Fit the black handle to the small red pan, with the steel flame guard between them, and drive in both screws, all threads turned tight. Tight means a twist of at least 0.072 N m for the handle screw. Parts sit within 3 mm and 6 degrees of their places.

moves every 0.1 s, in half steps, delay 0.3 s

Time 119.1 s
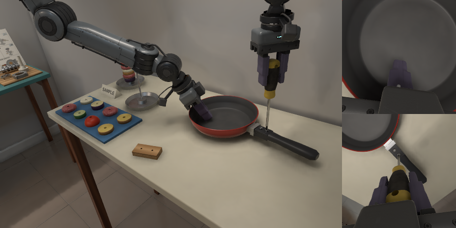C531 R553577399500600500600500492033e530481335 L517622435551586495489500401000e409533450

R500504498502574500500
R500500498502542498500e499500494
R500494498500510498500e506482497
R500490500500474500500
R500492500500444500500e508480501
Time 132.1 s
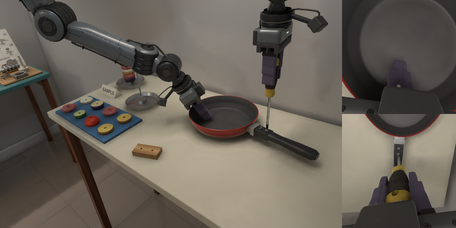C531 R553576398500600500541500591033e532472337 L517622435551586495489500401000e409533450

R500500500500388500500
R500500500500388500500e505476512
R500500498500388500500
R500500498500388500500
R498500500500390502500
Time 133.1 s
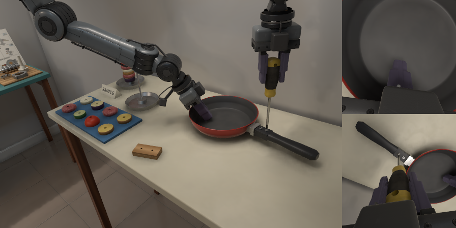C531 R553576398500600500401500488033e535462342 L517622435551586495489500401000e409533450

R500506500500460502500
R500508500
R500508500500498500500
R498508500
hold
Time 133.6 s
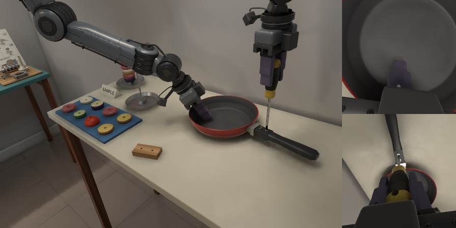C531 R554577398499600500421499438033e535459345 L517622435551586495489500401000e409533450

hold
R498506498500528498500
R498506498500560498500
R498506498502584500500
R498506498502602500500
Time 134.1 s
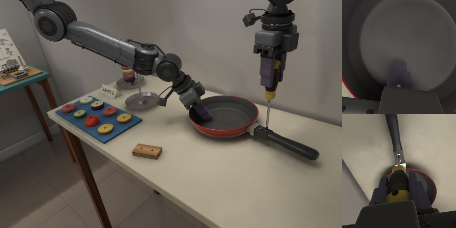C531 R553577399500600499417499444033e535460345 L517622435551586495489500401000e409533450

R498506498500610500500e497522486
R498506500500612500500
R498506498500612500500
R498506498502612498500
R498506498502610498500
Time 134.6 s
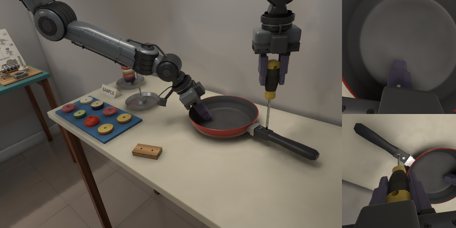C531 R553577398499600499406500533033e534465342 L517622435551586495489500401000e409533450

R498506500502610500500
R498506500500612500500e495518490
R498506500502612500500
R498506500502612500500
R498506500502612500500
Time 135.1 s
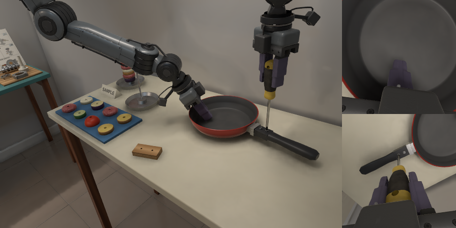C531 R553577398500600500481500598033e533471339 L517622435551586495489500401000e409533450

R498506500500612500500
R500506500502612500500e495516494
R500506500502610498500
R498506500502608498500
R500506500500594498500
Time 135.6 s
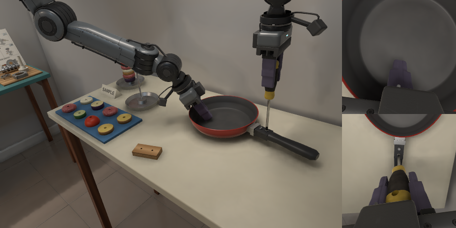C531 R553577399500600500575500566033e531476337 L517622435551586495489500401000e409533450

R500506500502572500500
R500506500502542500500
hold
hold
R498504500502502498500
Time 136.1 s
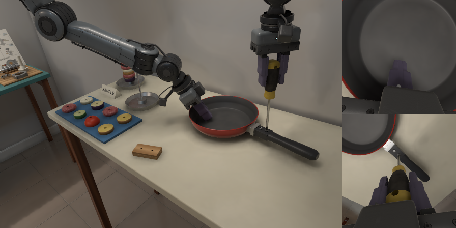C531 R553577399500600500600500499033e530480336 L517622435551586495489500401000e409533450

R498500500502500498500 L494510501
R500490500502496500500 L494506501
R498480500 L494498501
R484474501502502502500 L494476501
R464476503507510505500 L498452500
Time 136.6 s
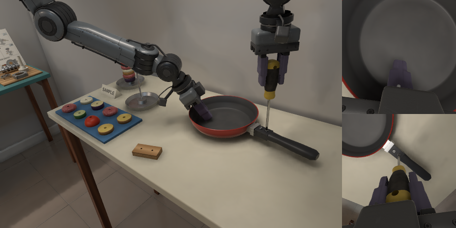C531 R553577399500600500600500500033e530480335 L517622435551586495489500401000e409533450

R440486505513522513500 L496434498500502500500
R416498508518534518500 L487424491498508500540
R398506509518540522500 L466424483494520499540
R393506512518542524500e479512444 L445428475491534495540
R391504512518542526500 L422432465489550491540
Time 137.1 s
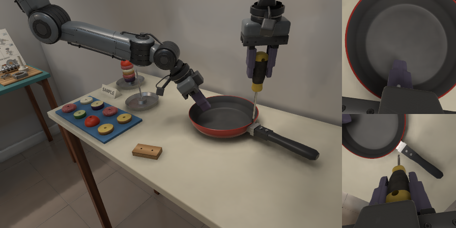C531 R540572400493599510598509485033e528480326 L515608434550586493487500401000e402535451

R390502510519542528500 L408432456487560485532e425508497
R390502510517540531500 L397434455484564479500
R393504512515538533500 L397436455484562477500
R399508511513536533500 L408440458486554475500
R406512509513534531500 L422448465486544477500
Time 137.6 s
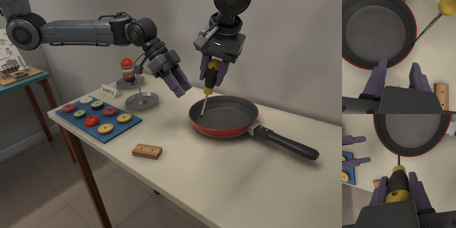C531 R510573403477592533580537452033e521484311 L494588425549578461443494418042e382538452

R416516508511528527500 L445464475488532483500
R432518504508522523500 L468478485493520491500
R454514504506516518500 L485490491
R472508503503510512500 L496498496498502498500
R488504501
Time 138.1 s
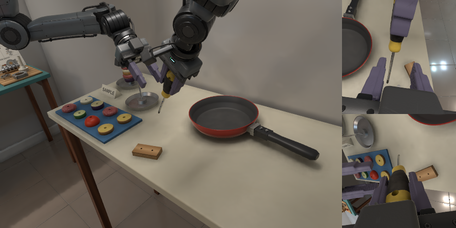C531 R486577406466579550550561438033e513490303 L476576417543565438418500443042e372537457

hold
R500500500500500500500
hold
L500502500
L505508493
L511516485
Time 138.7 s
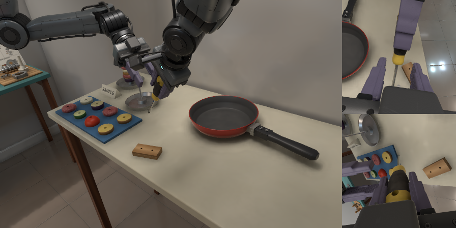C531 R482578407464577553544564437033e512491302 L475575417543564437417500444042e372537457

L518524474
L523532470
L521530470
L518526476
L512518483
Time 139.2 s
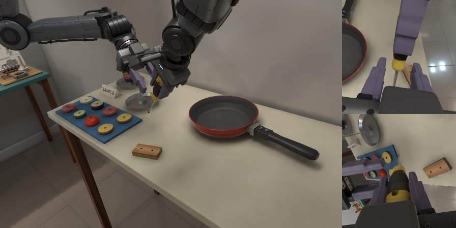C531 R482578407464577553544564437033e512491302 L479581412543564436417500444042e374538454

L509510489
L504504496
L500502498
hold
L500500500500500498460
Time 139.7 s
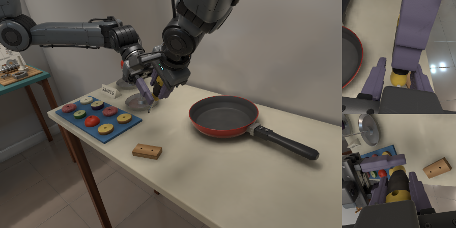C531 R482578407464577553544564437033e512491302 L482585407543564437417500444042e377538452

L500500500500500498460
L500500500500500500460
hold
hold
L500500500500500500469
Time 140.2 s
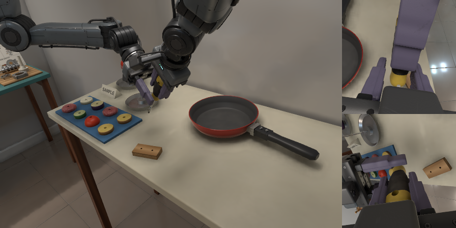C531 R482578407464577553544564437033e512491302 L482585407544564437417501444039e376538452

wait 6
R500500500500500500513
hold
hold
hold
hold
